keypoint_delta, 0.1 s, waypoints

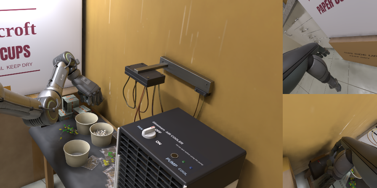R -170 754 1295, 4 100 9, 96 -1 -27, 5, tips 21 39 128, 21 73 130, 8 52 89, -12 48 78, -25 46 71. L -1049 623 1097, 0 100 0, -13 0 -99, 114, tips 18 13 147, 25 -124 148, 5 -125 149, -15 -125 145, -33 -123 122. Camera 807, 4 46 89, 100 -9 0

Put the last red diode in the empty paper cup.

R499509509497500501505500499t500500500i500499500m500500500r500501499l500500500 L500499500500501501500500501
